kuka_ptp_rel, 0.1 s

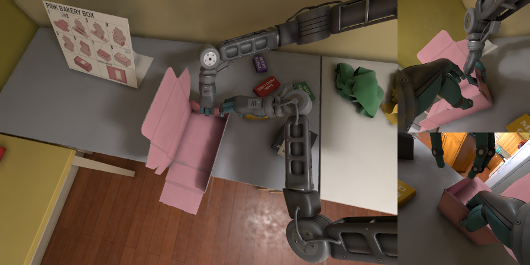R joints 51 8 -49 52 75 -76 -74, 587 -8 828, 1 0 -100, -17 99 0, 3, tips 16 42 122, 22 62 125, 5 60 125, -12 56 120. L joints 33 24 -68 117 -19 -89 73, 492 24 913, 40 5 -92, -91 -7 -40, 59, tips 15 -10 124, 21 -84 125, 4 -84 125, -12 -84 122. Torso joints 608. Base. Camera 481 321 1545, 17 -28 -95, -96 -27 -9

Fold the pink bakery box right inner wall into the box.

R: PTP_REL {A1 -0.03, A2 0.04, A3 0.00, A4 0.06, A5 0.00, A6 -0.01, A7 0.02}
R: GRIP(0.2)
L: GRIP(59.0)
SET_base({forward -7.2, left 0.0, turn_left 0.03})
